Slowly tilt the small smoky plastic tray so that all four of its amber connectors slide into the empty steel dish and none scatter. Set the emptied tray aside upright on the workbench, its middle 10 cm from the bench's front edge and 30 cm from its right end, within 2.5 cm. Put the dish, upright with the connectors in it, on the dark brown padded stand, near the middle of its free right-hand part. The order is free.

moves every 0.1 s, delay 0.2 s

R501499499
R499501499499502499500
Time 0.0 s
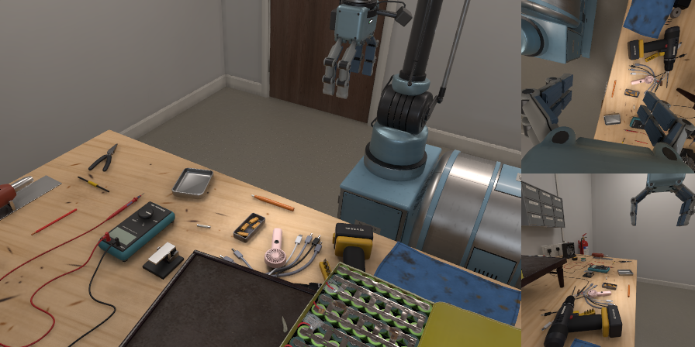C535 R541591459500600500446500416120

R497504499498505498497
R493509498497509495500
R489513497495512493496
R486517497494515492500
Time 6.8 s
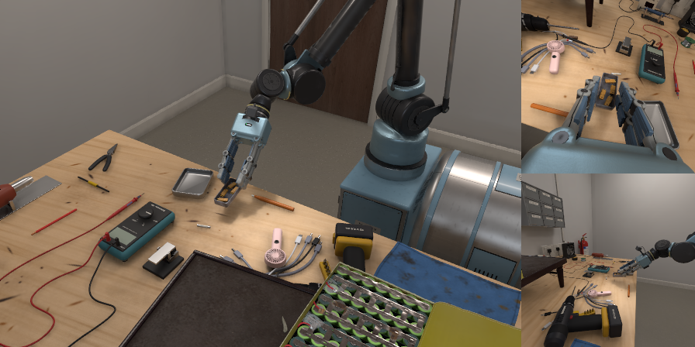C535 R478654468470560426407500538038

R470494531514488497500
R473495527514487498500
R474496523514487498500
R477496519515488499500
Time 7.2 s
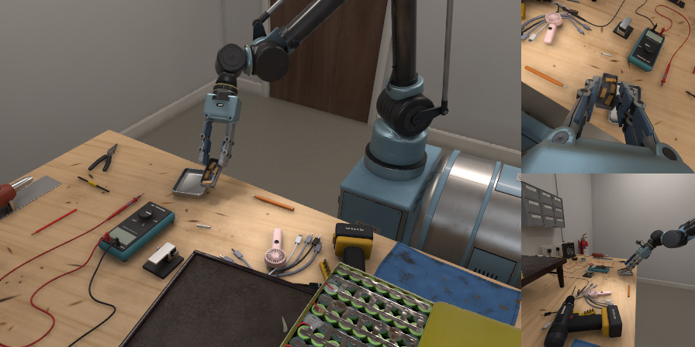C535 R465651483486575435402500520038

R479497516515488499500
R483498511515488500500
R484499507514487501500
R488498503514487502500
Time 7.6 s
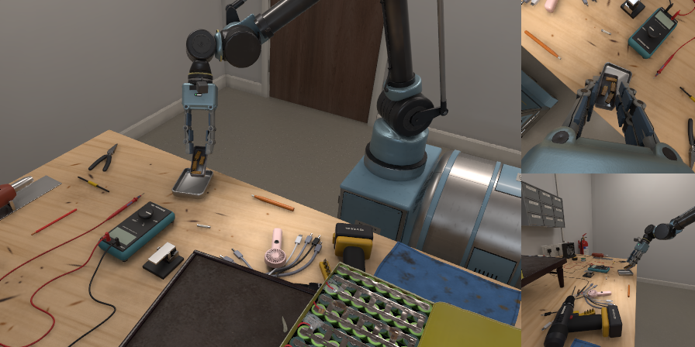C535 R456649492499586450400500502038

R490499501514488502500
R493498497514488503500
R495499495514488503500
R497499494511490503500
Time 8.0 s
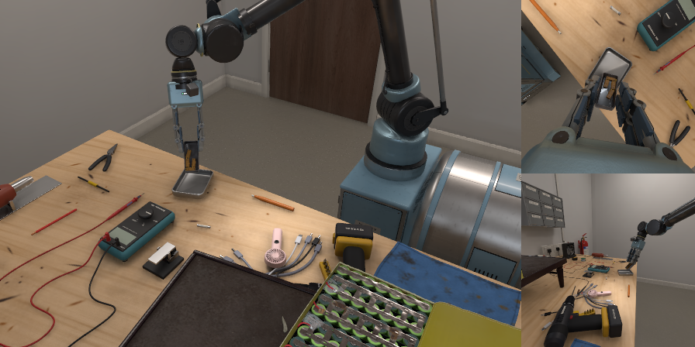C535 R450649495505595468401500484038

R498499495508493503500
R500498496505496502500
R501499498502498501500
R501499499501499500500
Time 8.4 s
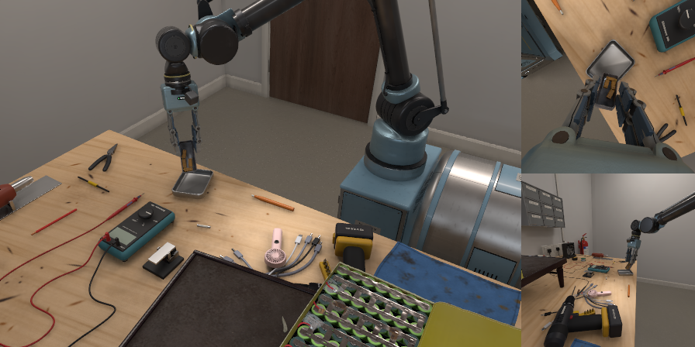C535 R448648493505599485405500469038

hold
R501499499
hold
hold
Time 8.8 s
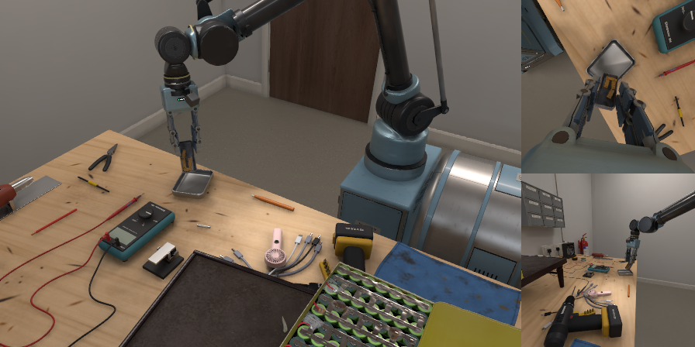C535 R448648493505599487405500467038

R501499498502500501500
R502498497504500502500
R503498494507500503500
R503500493510500504500
R503501493512500504500
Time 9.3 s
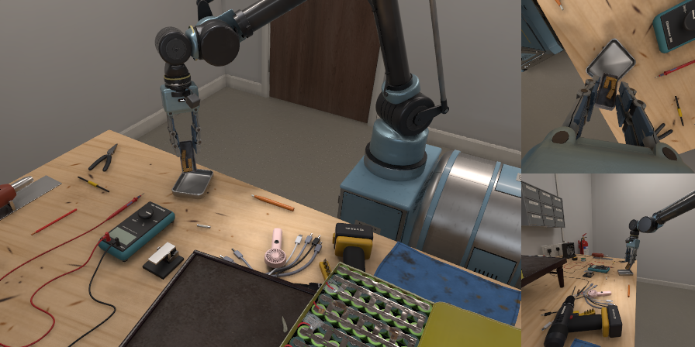C535 R448648492503599490405500467038

R504502493513500504500
R504503493513500504500
R503504493513500505500
R502504493512500505500
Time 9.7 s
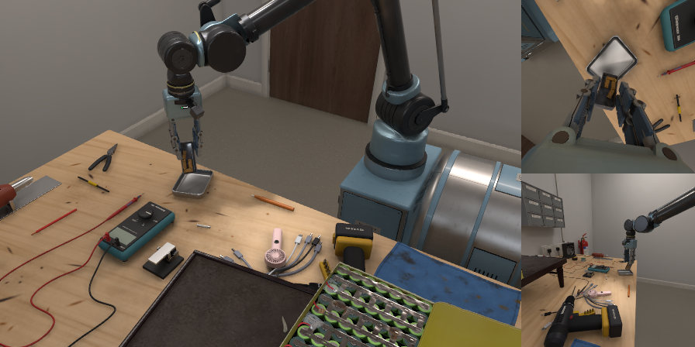C535 R449649490498600506405500467038

R502504493512500504500
R503504494511500504500
R503504494511500504500
R503504495511500503500
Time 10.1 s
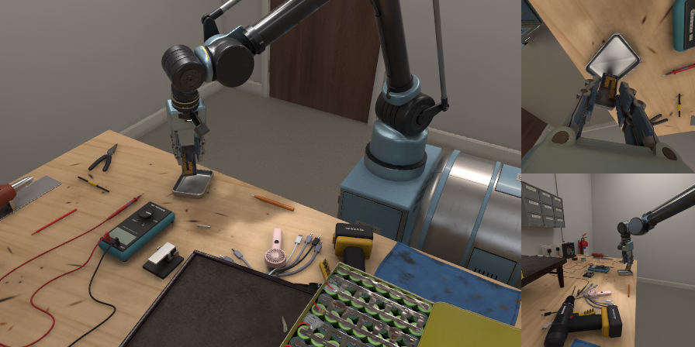C535 R450651487492597524405500467038

R502504494510500503500
R503503494509500503500
R503502494509500503500
R502501494509500503500
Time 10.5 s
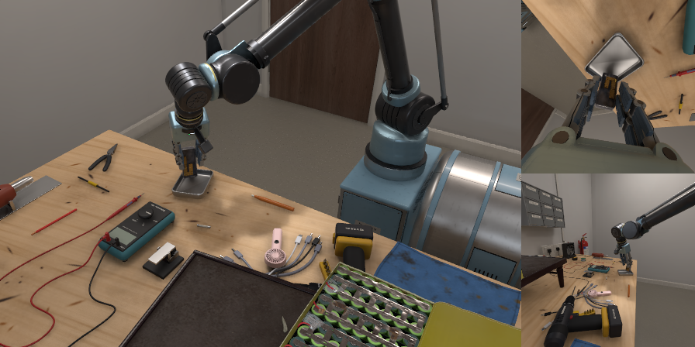C535 R451653485487591538406500467038

R503501494509500503500
R503501494509500503500
R503502493509500503500
R503501494509499503500
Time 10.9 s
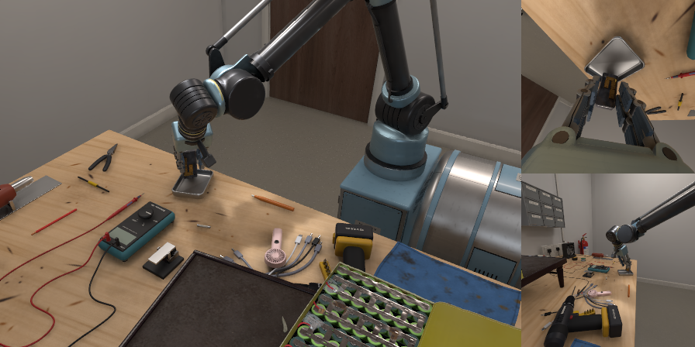C535 R452654483483585550406500467038

R504501494509497503500
R504502494509497504500
R503502494509497504500
R504501494509497503500
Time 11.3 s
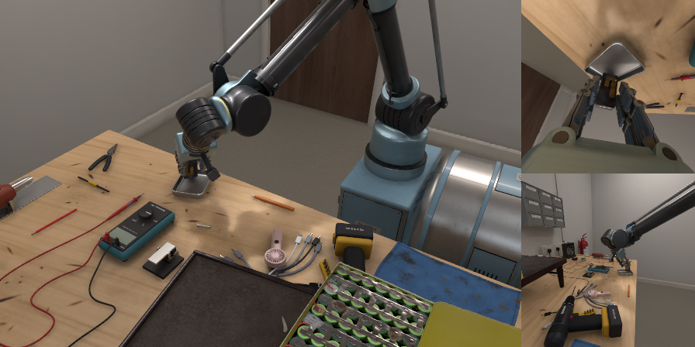C535 R453655481478577560406500465038

R504500495509497503500
R504499495509497504500
R504499495509497504500
R504499495509498504500
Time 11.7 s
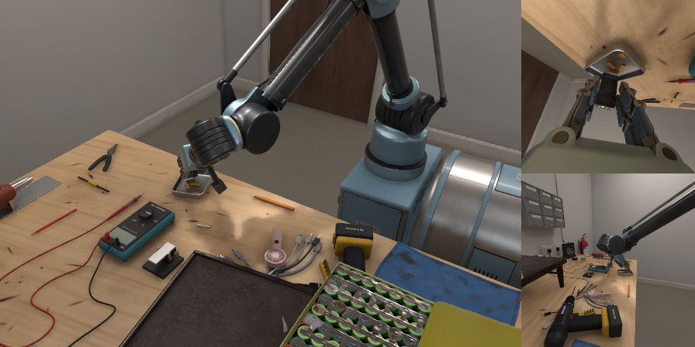C535 R454656478471567568408500461038

R504499495509498504500
R503499496508497504500
R504499496508497504500
R504500497506498503500
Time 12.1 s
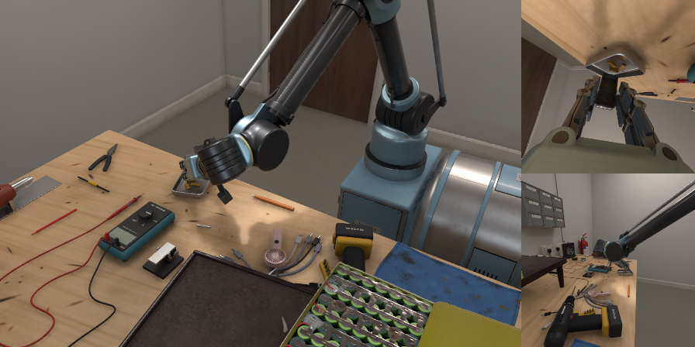C535 R455656477465556575409500458038

R502500498504499502500
hold
R501499499501500500500
R501499499501500500500
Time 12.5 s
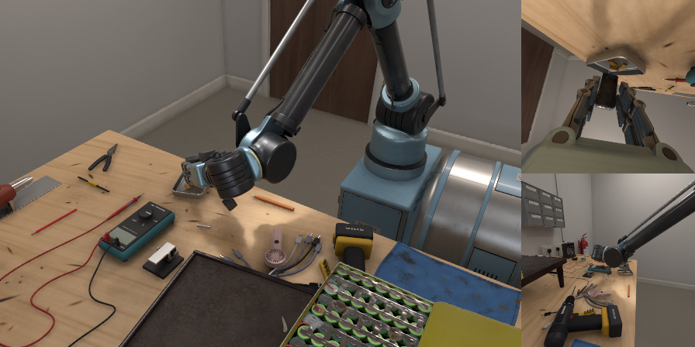C535 R456656476460548578411500455038

hold
hold
R501496500497500499500
R500492501493500497500
